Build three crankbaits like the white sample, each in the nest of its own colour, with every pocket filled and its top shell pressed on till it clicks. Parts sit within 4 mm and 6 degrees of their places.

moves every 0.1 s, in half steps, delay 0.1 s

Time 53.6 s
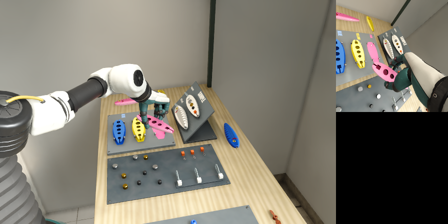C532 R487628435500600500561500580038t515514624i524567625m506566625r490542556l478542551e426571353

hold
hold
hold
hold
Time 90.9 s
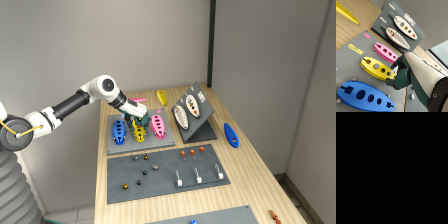C532 R470655465500600500599500517019t515524624i515572625m507544570r490541563l479539557e388612404

R499488502m500500502r500500502l500500502
R499474502m500500502r500500502
R503464490i500499500m500500502l500500501
R509468469r500499501
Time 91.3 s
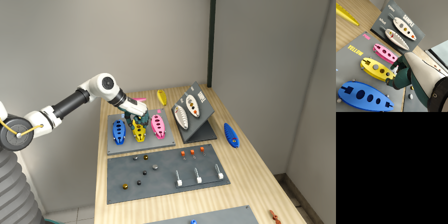C532 R470652465500600500599500517018t515524624i515570625m507544572r490541565l479539559e389612404

R519480441m500500502
R526490416
R532494405
R532496403
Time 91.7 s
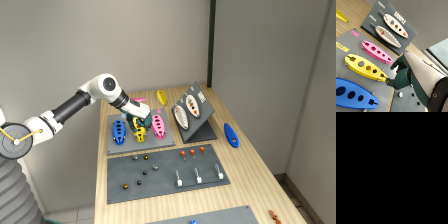C532 R475649450500600500599500517018t515524624i515570625m507544574r490540566l479539559e395610388

R532498403500498500500
R532498403
R532498405
R532496405
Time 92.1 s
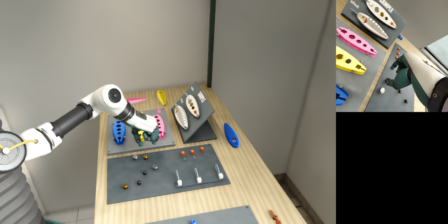C532 R482649433500600500598500518018t515524624i515570625m507544574r490540566l479539559e401604371

R529498416
R522496433
R514498460
R507496482
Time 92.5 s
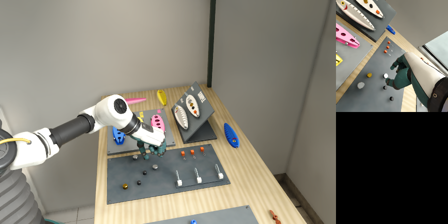C532 R487649418500600500598500518018t515524624i515570625m507544574r490540566l479539559e409590354

hold
hold
hold
R499498502
hold
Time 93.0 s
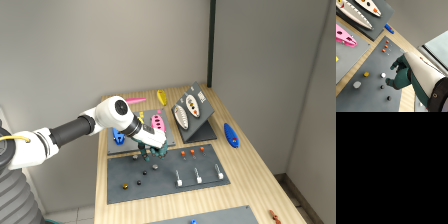C532 R488649416500600500598500518018t515524624i515570625m507544574r490540566l479539559e410587351

R499498502
R499500502
hold
hold
hold
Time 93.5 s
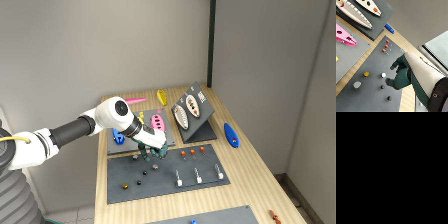C532 R488650416500600500598500518018t515524624i515570625m507544574r490540566l479539559e410588352

R498514506
R498532509
R495540509
R498534506
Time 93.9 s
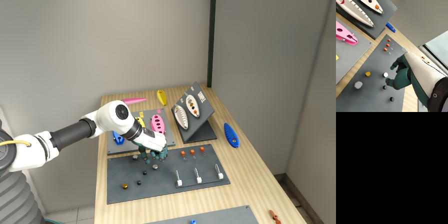C532 R488655417500600500598500518018t515524624i515570625m507544574r490540566l479539559e407593356

R498526503
R499520502
hold
R499502502
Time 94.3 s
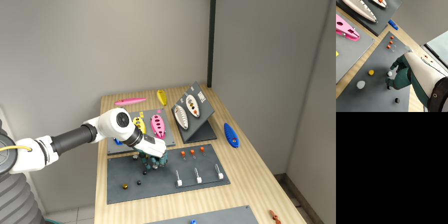C532 R488660417500600500598500518018t515524624i515570625m507544574r490540566l479539559e405596359

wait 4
R499496502
hold
R499494502
hold
hold
